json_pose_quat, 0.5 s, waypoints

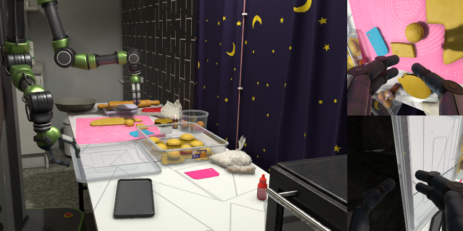R 287 -408 774, 64 16 -75, 73 18 66, 33, tips 0 -25 146, 12 24 146, -12 24 147. L 523 174 873, 6 -47 -88, 2 88 -47, 20, tips 0 19 145, 12 -18 146, -12 -18 146. Base. Camera 535 -1700 1232, 9 97 -22, 100 -9 1
{"right": {"position": [0.287, -0.408, 0.774], "rotation": [0.215, 0.575, 0.739, 0.278], "gripper": 0.033, "thumb": [0.000, -0.025, 0.146], "index": [0.012, 0.024, 0.146], "middle": [-0.012, 0.024, 0.147]}, "left": {"position": [0.523, 0.174, 0.873], "rotation": [0.031, 0.001, 0.970, -0.241], "gripper": 0.020, "thumb": [0.000, 0.019, 0.145], "index": [0.012, -0.018, 0.146], "middle": [-0.012, -0.018, 0.146]}, "base": [0.000, 0.000, 0.000]}

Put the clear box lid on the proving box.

{"right": {"position": [0.269, -0.411, 0.749], "rotation": [0.267, 0.556, 0.710, 0.340], "gripper": 0.032}, "left": {"position": [0.524, 0.174, 0.873], "gripper": 0.021}, "base": [0.000, 0.000, -0.001]}
